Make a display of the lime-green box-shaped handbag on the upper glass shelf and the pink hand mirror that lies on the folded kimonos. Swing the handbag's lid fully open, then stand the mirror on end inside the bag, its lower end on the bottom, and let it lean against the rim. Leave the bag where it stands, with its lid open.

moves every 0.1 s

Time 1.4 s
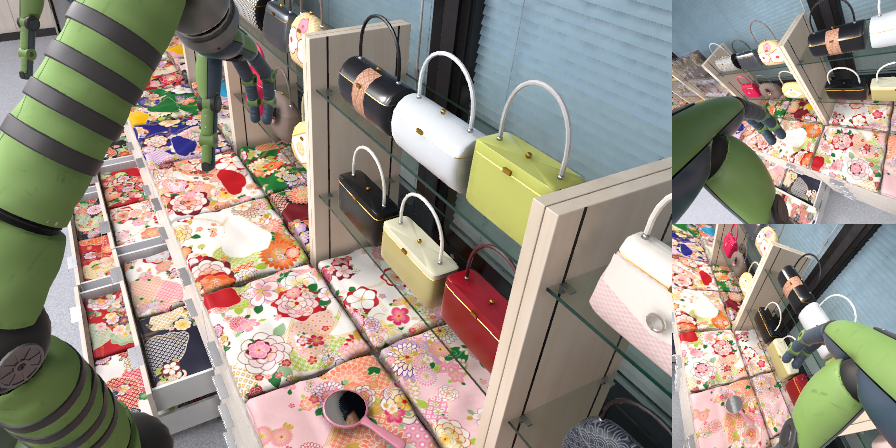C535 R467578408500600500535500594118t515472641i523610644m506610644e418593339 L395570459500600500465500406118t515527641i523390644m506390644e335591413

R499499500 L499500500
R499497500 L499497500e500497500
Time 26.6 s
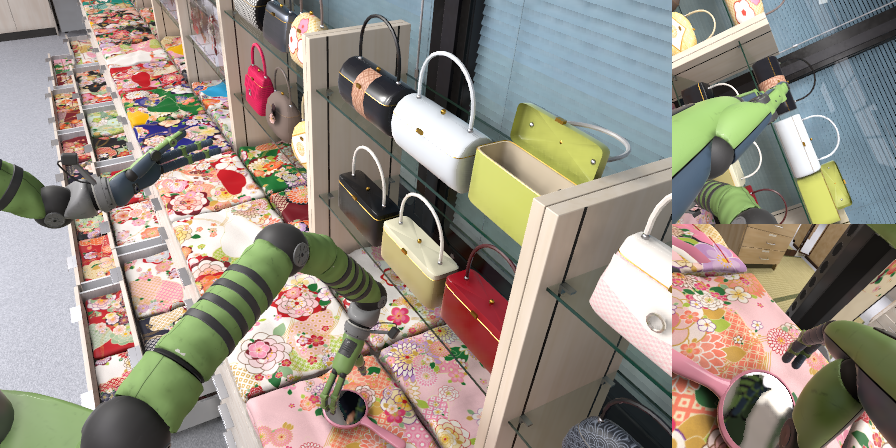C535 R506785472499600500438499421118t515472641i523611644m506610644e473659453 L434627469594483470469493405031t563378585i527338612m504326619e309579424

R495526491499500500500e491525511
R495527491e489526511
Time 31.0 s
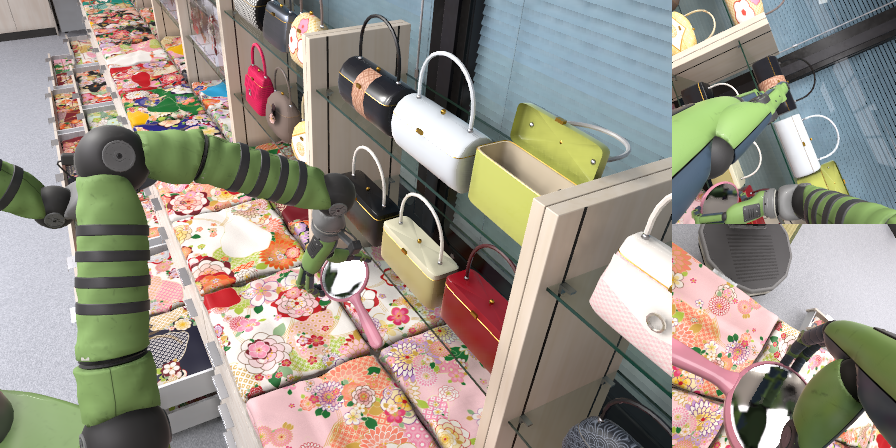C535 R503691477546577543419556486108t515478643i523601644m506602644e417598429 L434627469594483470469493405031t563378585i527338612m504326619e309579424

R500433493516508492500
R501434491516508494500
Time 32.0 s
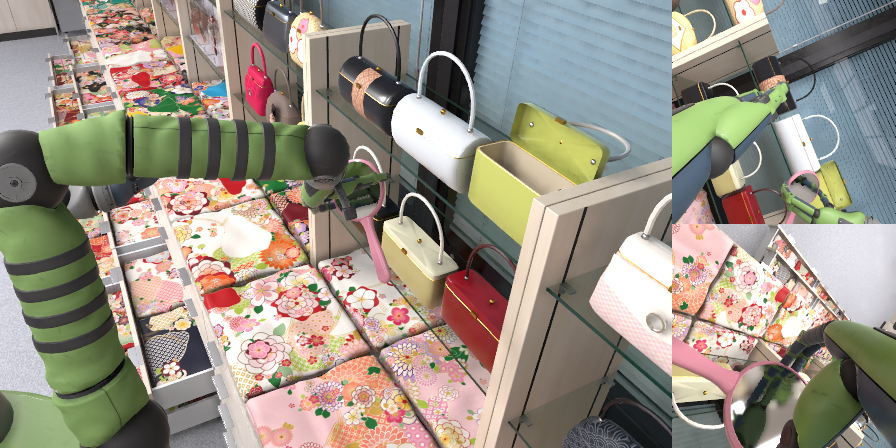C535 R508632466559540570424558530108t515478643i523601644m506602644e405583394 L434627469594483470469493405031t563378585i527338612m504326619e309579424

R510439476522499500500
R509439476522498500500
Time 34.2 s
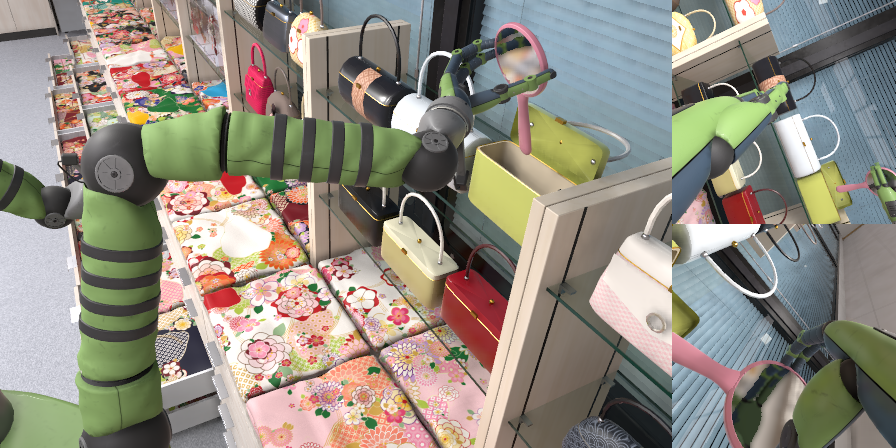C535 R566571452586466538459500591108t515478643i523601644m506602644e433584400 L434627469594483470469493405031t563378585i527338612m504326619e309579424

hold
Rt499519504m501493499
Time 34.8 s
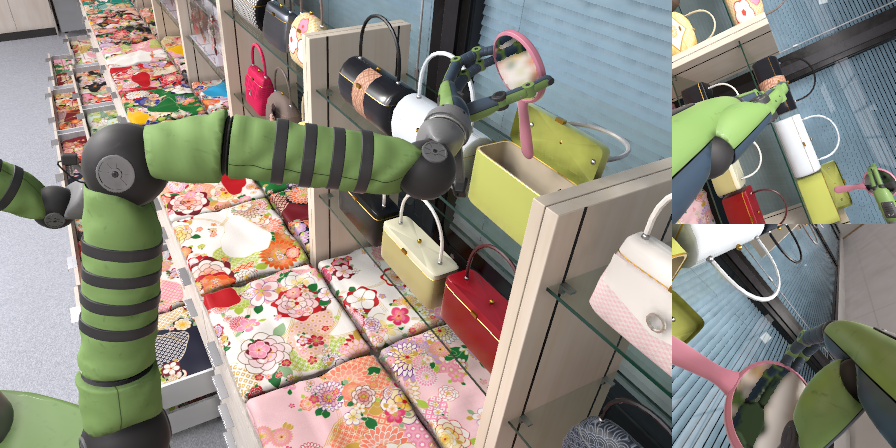C535 R566575452585464538460500592108t514478642i524601644m507602643e434584400 L434627469594483470469493405031t563378585i527338612m504326619e309579424

R501539500502500494500t501519505m500493500e511502501
R500544500503500493500e515503502
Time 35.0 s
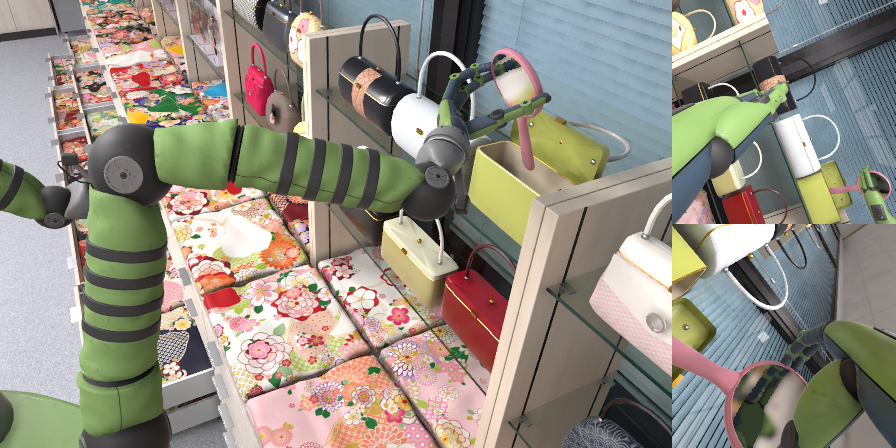C535 R566582453584460537460500592108t514478643i524601644m507602643e436584400 L434627469594484470469493405031t563378585i527338612m504326619e309579424

R500545500502500493500e518504502
R500545499502500493500e521504500
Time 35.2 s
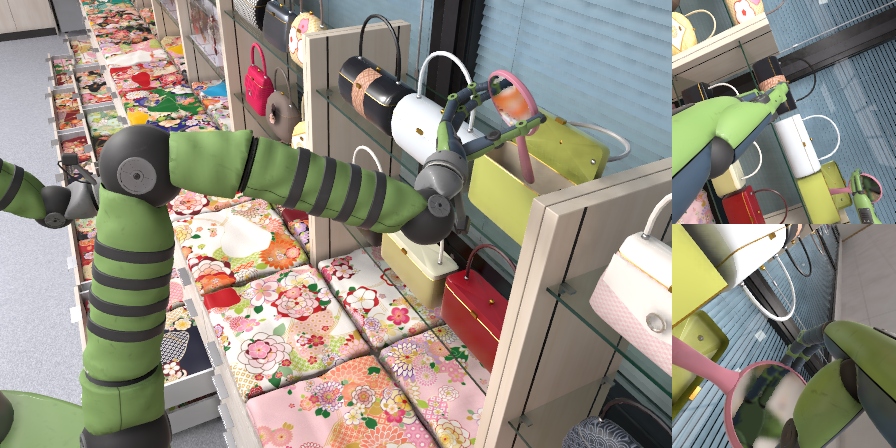C535 R566590453582456536460501592108t514478643i524601644m507602643e438585401 L434627469594484470469493405031t563378585i527338612m504326619e309579424

R500545499502500493500e524505500
R500541499503500494500e524506501
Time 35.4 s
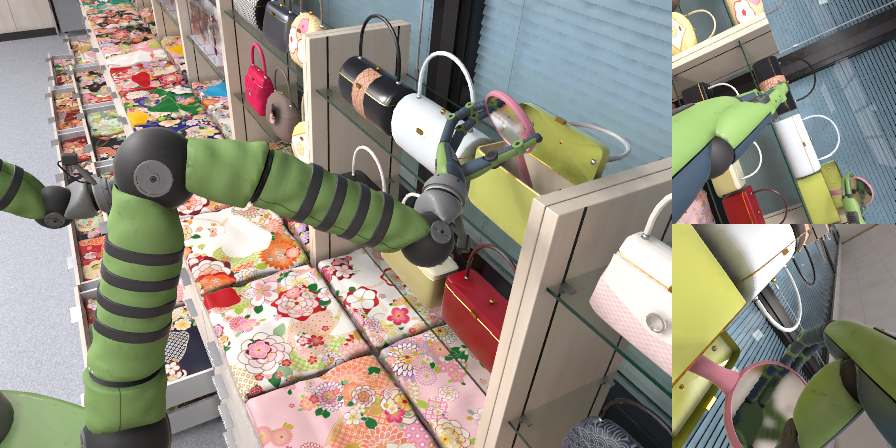C535 R567598453580452535460501592108t514478643i524601644m507602643e443585401 L434627469594484470469493405031t563378585i527338612m504326619e309579424

R500535499502500495500t502519505e522507503
R499526499502500496500e517506504
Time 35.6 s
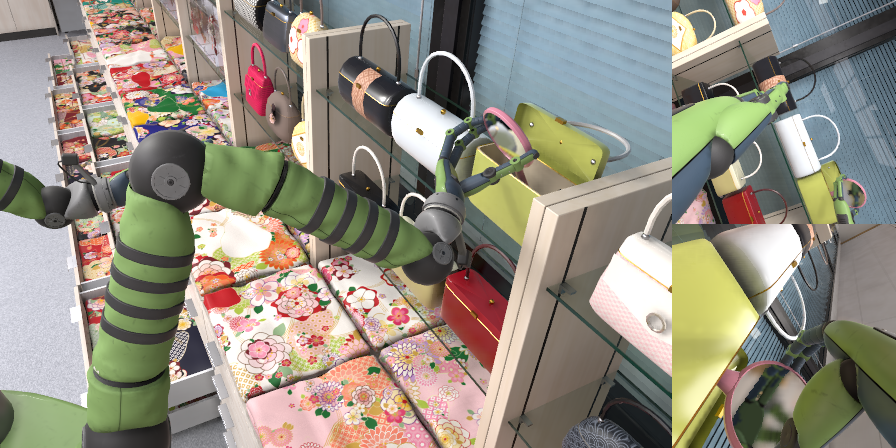C535 R567604453579449535460501592108t515478643i524601644m507602643e447587401 L434627469594484471469493405031t563378585i527338612m504326619e309579424

R498519499501500497500
R498511499
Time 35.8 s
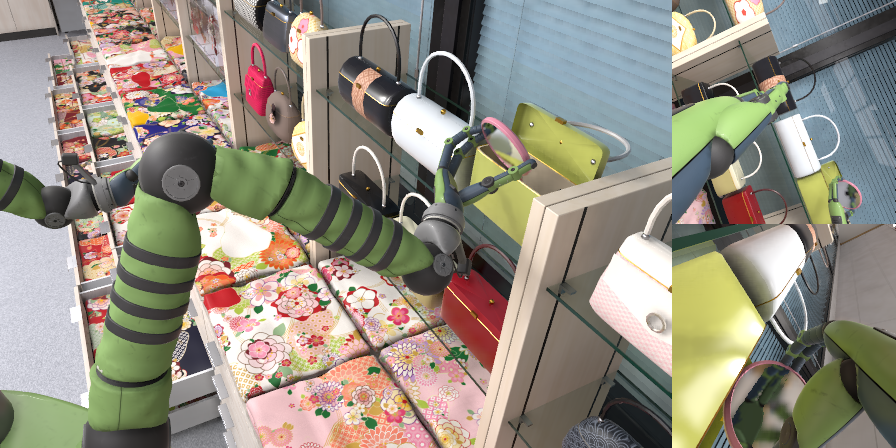C535 R567608453578448534460501592108t515478643i524601644m507602643e449588402 L434627469594484470469493405031t563378585i527338612m504326619e309579424

hold
hold
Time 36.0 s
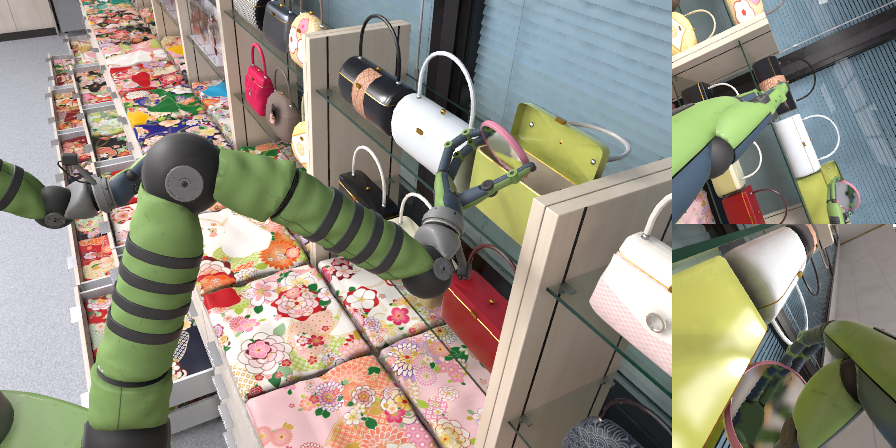C535 R567608452578447534460501592108t515478643i523601644m506602643e450588402 L434627469594483470469493405031t563378585i527338612m504326619e309579424

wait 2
Rt501509502i499494500m500497500
Rt501500500i500501500m500501500
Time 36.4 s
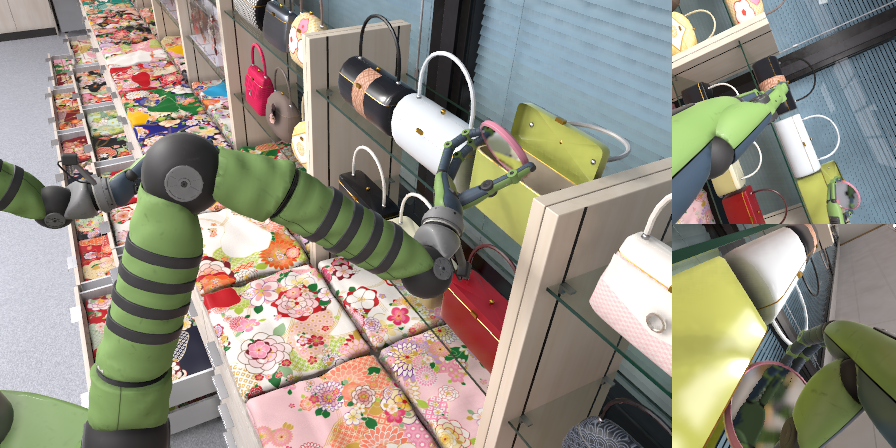C535 R567608453578448534460501592109t515477642i523602644m506602643e450588402 L434627469594483470469493405031t563378585i527338612m504326619e309579424

Rt500499500
Rt500499500i500502500m500502500
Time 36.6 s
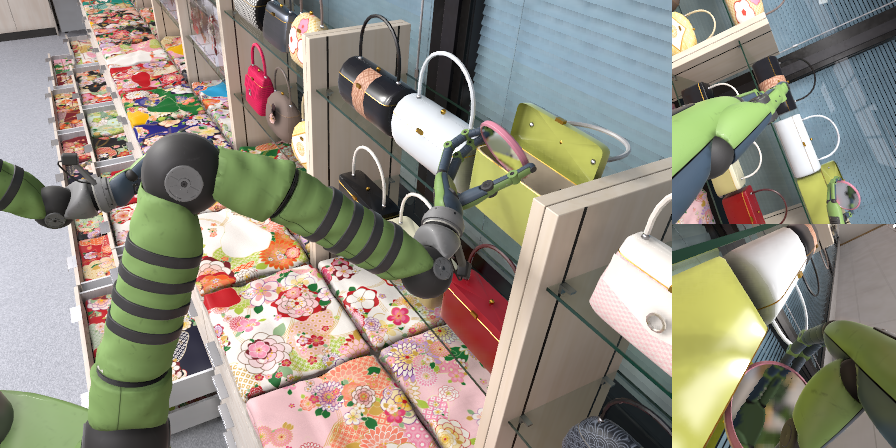C535 R567608453578448534460501592112t515476642i523603644m506603643e450588402 L434627469594483470469493405031t563378585i527338612m504326619e309579424

Rt500499500i500502500m500502500
R498499499t500498499i500503500m500504500
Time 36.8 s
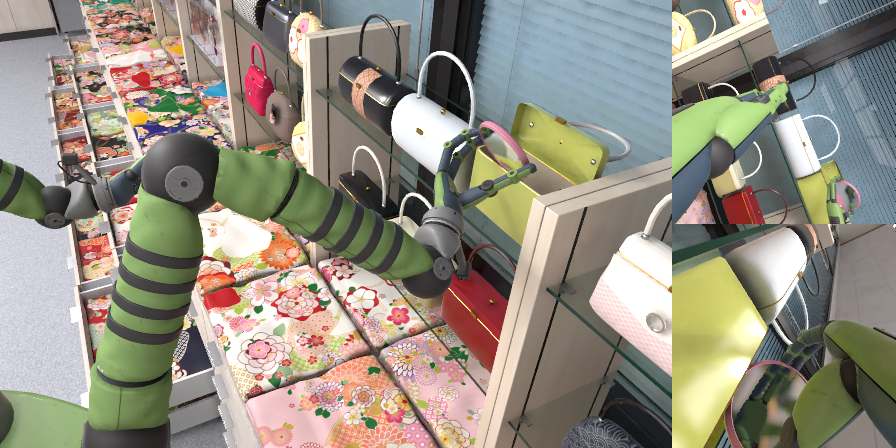C535 R567609453578448534460501592114t514475642i523604644m506604643e450588402 L434627469594483470469493405031t563378585i527338612m504326619e309579424

R498499499t501496498i500506500m500507500
Rt501497499
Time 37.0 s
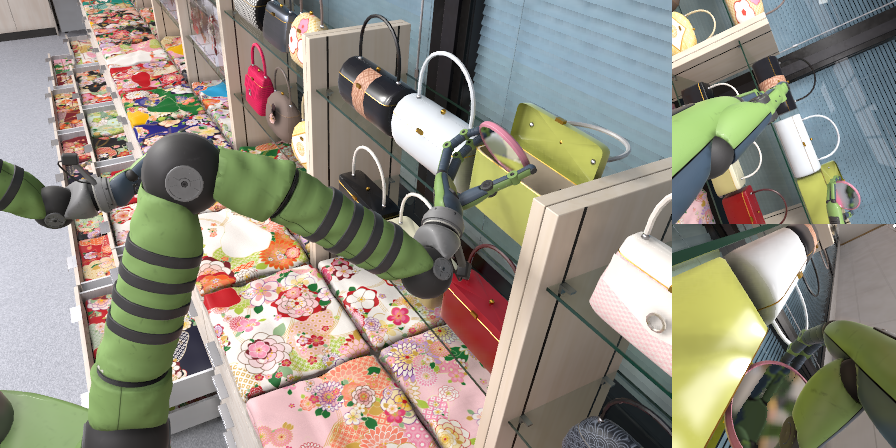C535 R567609453578448534460501592118t515473641i523608644m506609643e450588402 L434627469594483470469493405031t563378585i527338612m504326619e309579424

Rm500503500
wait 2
Rt500501500
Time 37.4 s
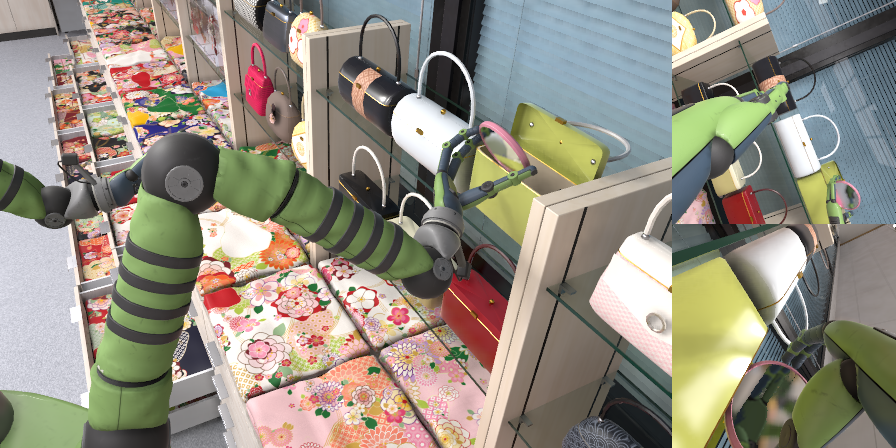C535 R567609453578448534460501592118t515472641i523610644m506611643e450588402 L434627469594483470469493405031t563378585i527338612m504326619e309579424

R493501497
R485506493
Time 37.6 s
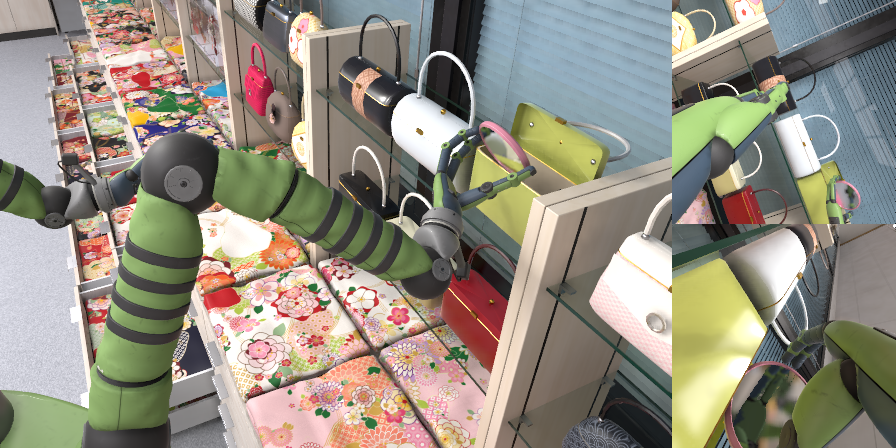C535 R566609452578448534460501592118t515473641i523610644m506611643e450588402 L434627469594484470469493405031t563378585i527338612m504326619e309579424

R472508488e483494497
R460507483e472493499
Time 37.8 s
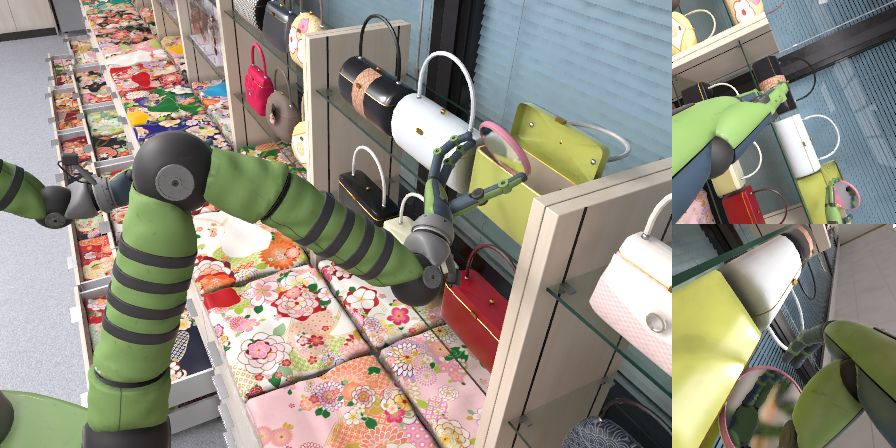C535 R561611450578448534460501592118t515473641i523610644m506611643e448587401 L434627469594484470469493405031t563378585i527338612m504326619e309579424

R450505480e462492503
R445503478e456494506
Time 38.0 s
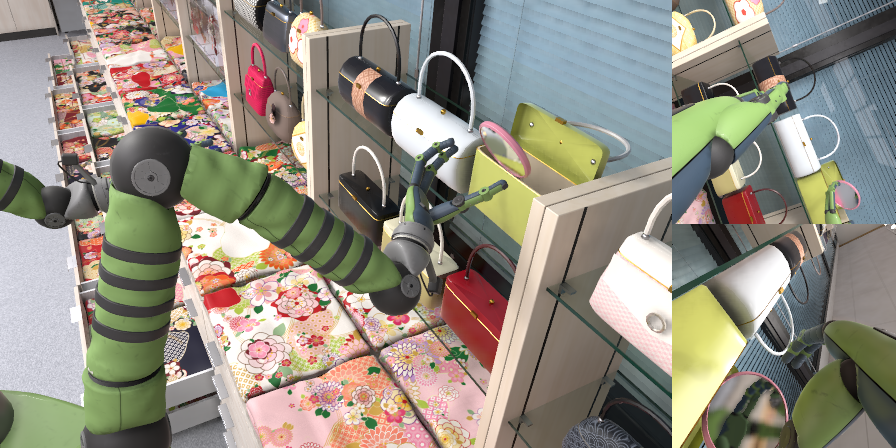C535 R552612446578448534460501592118t515473641i523610644m506611643e441586401 L434627469594483470469493405031t563378585i527338612m504326619e309579424

R445503478e455496508
R448502479e456499508
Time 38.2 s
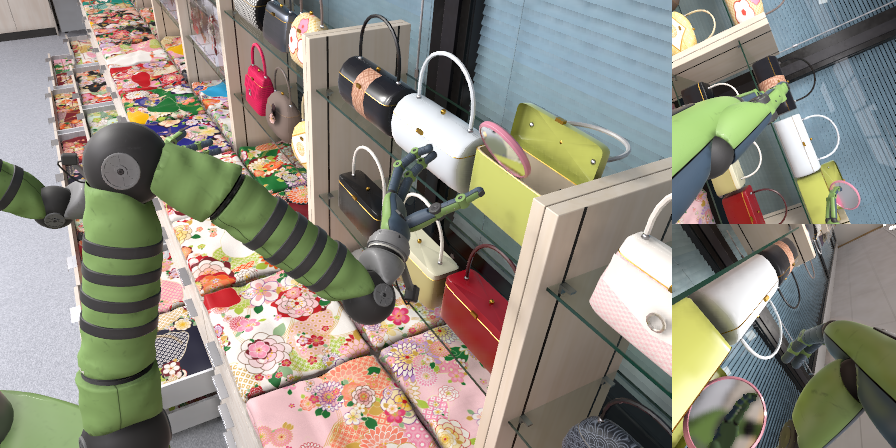C535 R543613443578448535460501592118t515473641i523610644m506611643e433585403 L434627469594483470469493405031t563378585i527338612m504326619e309579424

R457501482e464500507
R468500486e473501506
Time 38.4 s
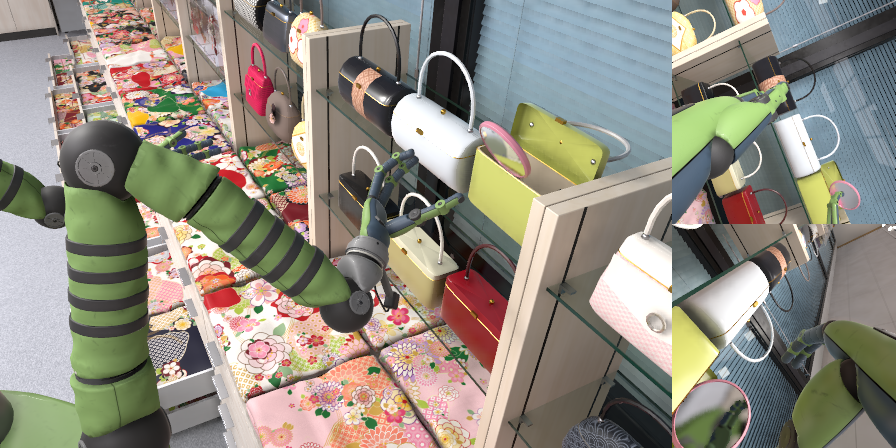C535 R535613440578448534460501592118t515473641i523610644m506611643e426585404 L434627469594483470469493405031t563378585i527338612m504326619e309579424

R480500491
R490500495
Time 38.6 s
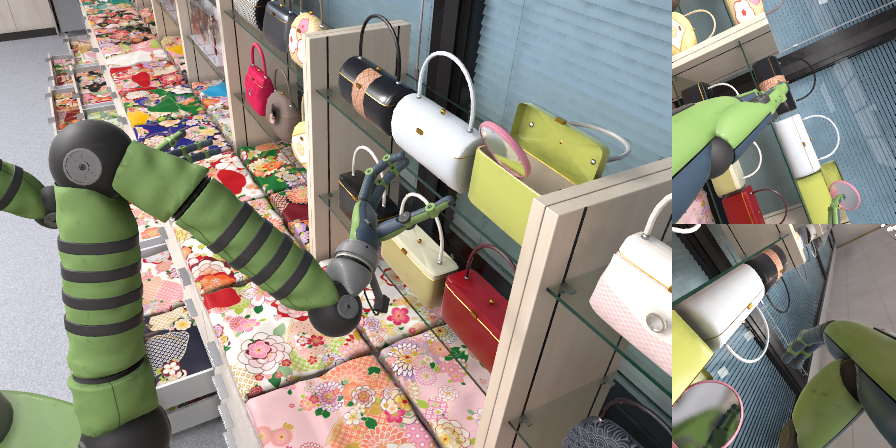C535 R532614438578448534460501592118t515473641i523610644m506611643e422585405 L434627469594483470469493405031t563378585i527338612m504326619e309579424

hold
hold
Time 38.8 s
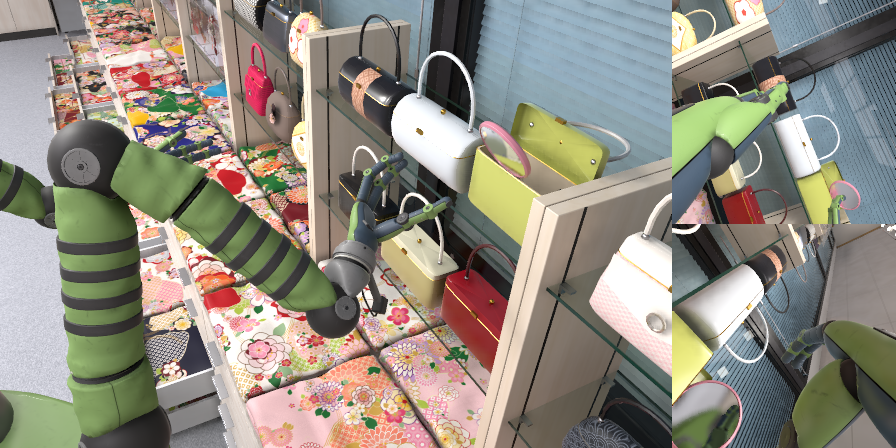C535 R532614438578448534460501592118t515473641i523610644m506611643e422585405 L434627469594483470469493405031t563378585i527338612m504326619e309579424

hold
hold
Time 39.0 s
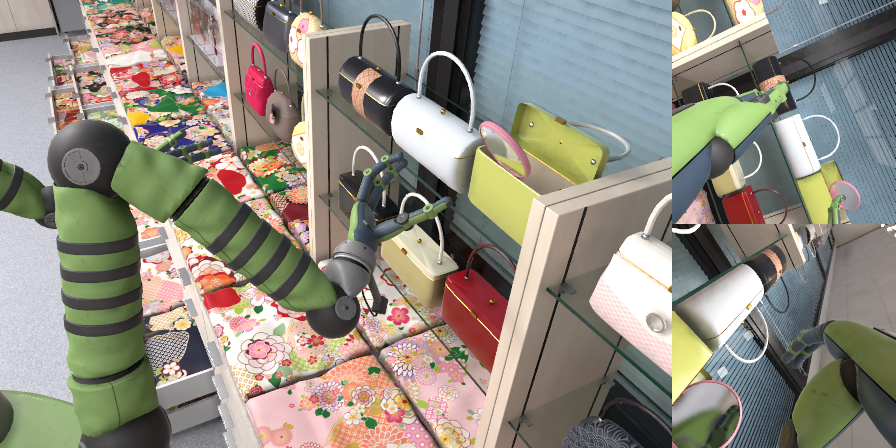C535 R532614438578448534460501592118t515473641i523610644m506611643e422585405 L434627469594483470469493405031t563378585i527338612m504326619e309579424

hold
hold
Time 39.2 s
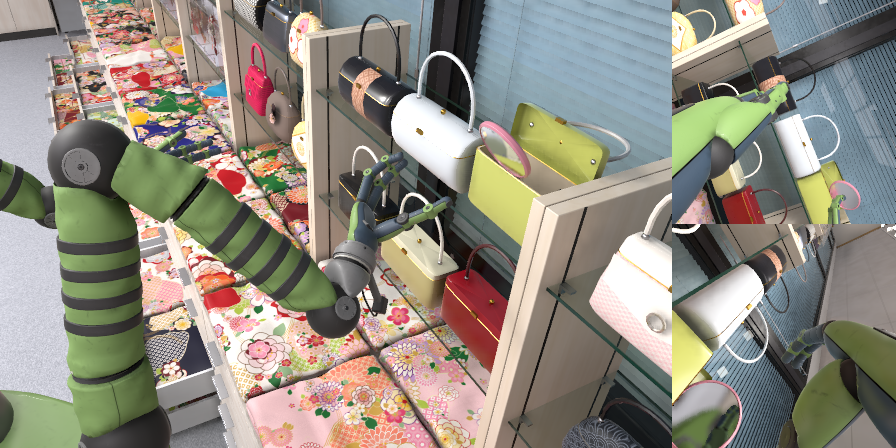C535 R532614438578448534460501592118t515473641i523610644m506611643e422585405 L434627469594483470469493405031t563378585i527338612m504326619e309579424

hold
hold
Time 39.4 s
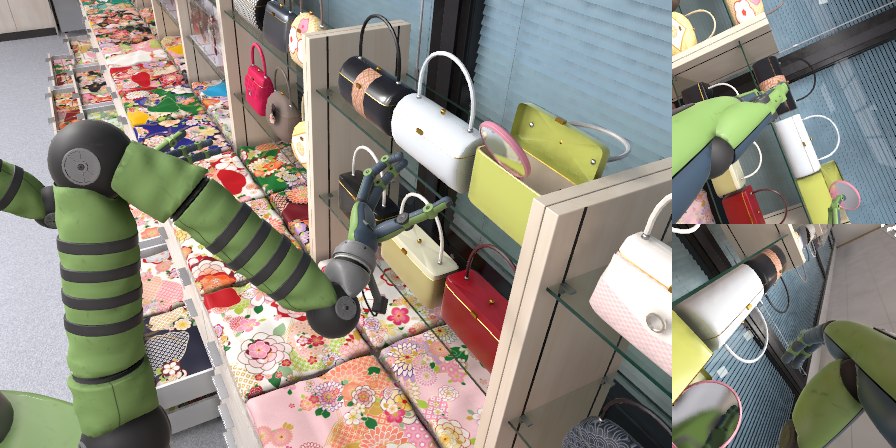C535 R532614438578448534460501592118t515473641i523610644m506611643e422585405 L434627469594483470469493405031t563378585i527338612m504326619e309579424

done
